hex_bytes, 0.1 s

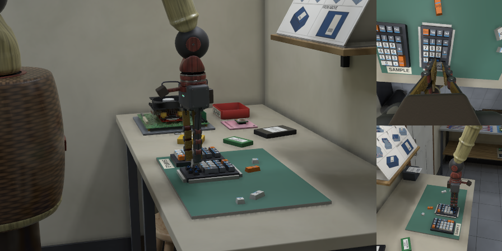R 5 411 1461, 0 100 0, 33 0 -95, 15. Base. Camera 483, -1 23 97, 100 3 0

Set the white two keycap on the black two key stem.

80E7CE8077E87F7A99E6C800800800
